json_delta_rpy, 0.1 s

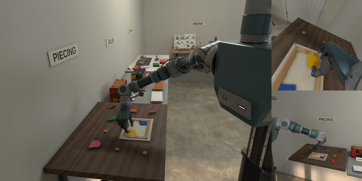R 334 -454 857, -19 13 -97, 53 85 1, 37, tips 15 11 113, 15 83 114, 7 43 74, -10 40 66, -21 39 59. Base. Camera 502 441 1446, -21 -91 -36, -97 24 -4

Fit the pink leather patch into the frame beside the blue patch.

{"arm": {"position": {"x": 16.7, "y": 3.0, "z": 4.9}, "rotation": {"roll": -0.1, "pitch": 0.0, "yaw": -7.3}, "grip": 0.38}}
